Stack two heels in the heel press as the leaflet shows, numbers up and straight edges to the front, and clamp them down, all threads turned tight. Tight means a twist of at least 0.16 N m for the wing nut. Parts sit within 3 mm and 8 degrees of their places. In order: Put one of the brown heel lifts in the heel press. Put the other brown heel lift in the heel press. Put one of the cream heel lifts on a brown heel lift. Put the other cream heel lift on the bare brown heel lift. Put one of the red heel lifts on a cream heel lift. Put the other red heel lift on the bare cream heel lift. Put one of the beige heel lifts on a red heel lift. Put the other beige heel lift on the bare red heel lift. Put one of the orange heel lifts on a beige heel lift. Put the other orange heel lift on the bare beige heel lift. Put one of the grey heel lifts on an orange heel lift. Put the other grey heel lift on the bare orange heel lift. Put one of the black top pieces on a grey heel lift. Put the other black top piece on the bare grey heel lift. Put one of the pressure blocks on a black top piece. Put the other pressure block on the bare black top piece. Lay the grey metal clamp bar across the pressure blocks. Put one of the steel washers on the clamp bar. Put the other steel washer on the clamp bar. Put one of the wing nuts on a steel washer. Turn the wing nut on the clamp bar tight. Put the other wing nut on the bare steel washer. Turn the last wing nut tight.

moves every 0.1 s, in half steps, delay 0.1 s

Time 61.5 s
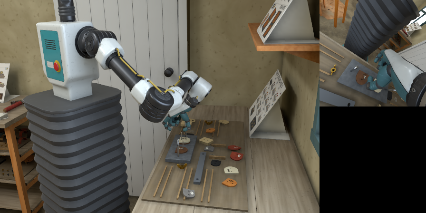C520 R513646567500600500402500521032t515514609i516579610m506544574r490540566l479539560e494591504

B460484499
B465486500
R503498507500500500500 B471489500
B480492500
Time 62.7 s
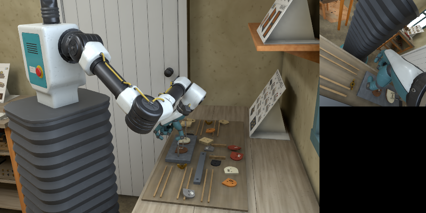C520 R506646546500600500403500524032t515514609i516579610m506544574r490540566l479539560e485590480

R557498489500538500500
R574498486500550500500
R593496482500562500500
R603498479501570498500
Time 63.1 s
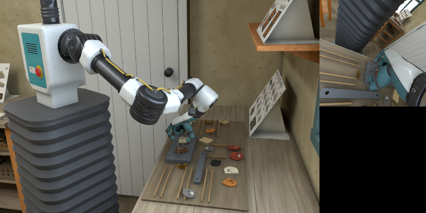C520 R519646543500600500414500551032t515514609i516579610m506544574r490540566l479539560e489582478

R610498479501574498500
R609502476500574497500
R608512478500576497500
R608524478500574497500
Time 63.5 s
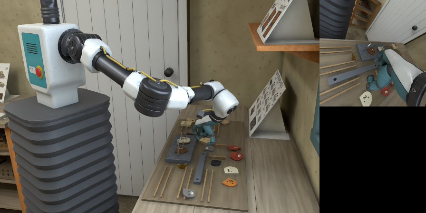C520 R542646538500600500452500588032t515514609i516579610m506544574r490540566l479539560e492575477

R599540481501568498500
R585552484500558500500
R558558490498542499500
R538558495500528497500
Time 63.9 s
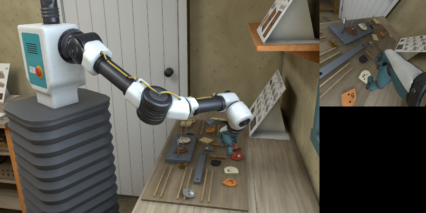C520 R562655533499600500497500600032t515514609i516579610m506544574r490540566l479539560e493585485

R517548500500516497500
R505534503
R500516503498502499500
R496504502
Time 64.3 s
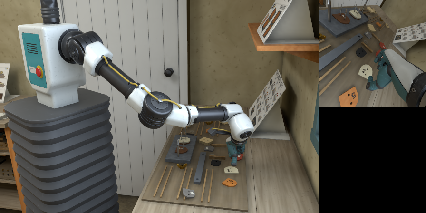C520 R567665533500600500508500600032t515514609i516579610m506544574r490540566l479539560e493592494

hold
hold
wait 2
R497494500
hold
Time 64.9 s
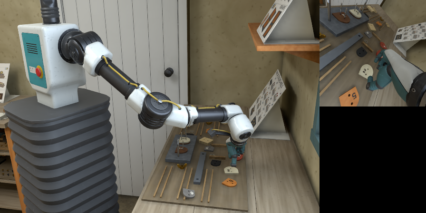C520 R566666533500600500508500600032t515514609i516579610m506544574r490540566l479539560e493593494

hold
hold
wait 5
R499518502500498500500
R499538504500496500500
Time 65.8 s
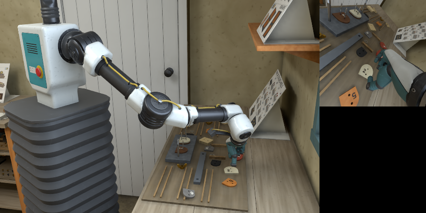C520 R567666533500600500508500600032t515514609i516579610m506544574r490540566l479539560e493593494

R497544505
R496534502500498500500
R496520502
R496506502
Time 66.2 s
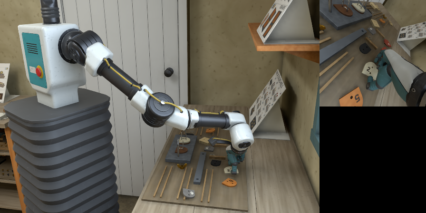C520 R567675533500600500506500600032t515514609i516579610m506544574r490540566l479539560e495595503

R496498499
hold
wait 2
R496496502t501504498i501496498
R496498502t501505498
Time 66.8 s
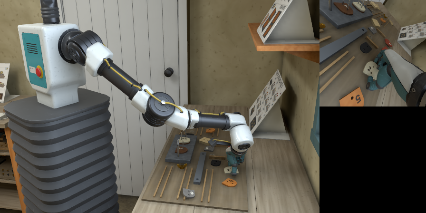C520 R567675533500600500506500600032t515514609i516579610m506544574r490540566l479539560e495596505

Rt501503498
Rt500501500i499500500
Rt500503501i500498500m500500497r500500498l500500498
Rr500500497l501500497
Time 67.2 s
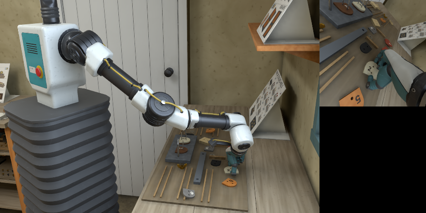C520 R567676533500600500506500600029t516517607i516577608m506544574r490540566l479539560e495596505

Rt500504499i501495498m500500497
R496498499m500500497r500500497l501500497
Rm500500497r500500497
Rt500505499m500500497l500500498
